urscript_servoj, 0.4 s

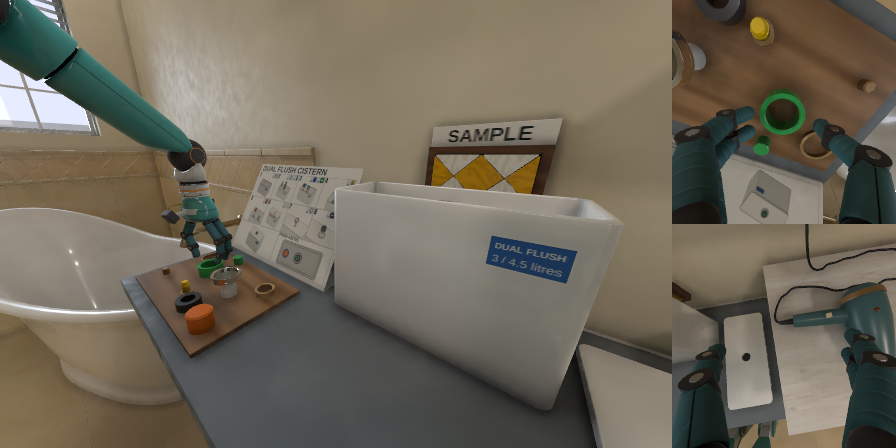R joints 119 89 -91 132 -100 71 -17, 457 -247 1115, 58 -1 -81, -2 -100 0, 126, tips 0 -75 146, 12 74 147, -12 74 147. L joints 74 104 -108 81 120 -50 -84, 305 658 841, 2 0 -100, -46 89 -1, 64, tips 0 41 145, 12 -40 146, -12 -40 146. Torso joints 478. Base. Head 46 17. Camera 173 67 1078, 67 68 -30, 72 -70 0
servoj([2.0719, 1.5545, -1.5890, 2.3011, -1.7462, 1.2320, -0.2959]) # right
rq_move(0) # right
set_thumb([0.000, -0.075, 0.146]) # right
set_index([0.012, 0.074, 0.147]) # right
set_middle([-0.012, 0.074, 0.147]) # right
servoj([1.2850, 1.8151, -1.8881, 1.4073, 2.0895, -0.8703, -1.4607]) # left
rq_move(125) # left
set_thumb([0.000, 0.041, 0.145]) # left
set_index([0.012, -0.040, 0.146]) # left
set_middle([-0.012, -0.040, 0.146]) # left
set_torso([0.478])
set_base([0.000, 0.000, 0.0000])
set_head([0.7975, 0.3000])

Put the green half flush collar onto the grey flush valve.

servoj([2.0722, 1.5554, -1.5888, 2.3018, -1.7461, 1.2320, -0.2959]) # right
servoj([1.2254, 1.7605, -1.8996, 1.3811, 2.1232, -0.7975, -1.4751]) # left
rq_move(130) # left
set_thumb([0.000, 0.040, 0.145]) # left
set_index([0.012, -0.039, 0.146]) # left
set_middle([-0.012, -0.039, 0.146]) # left
set_head([0.7950, 0.3000])
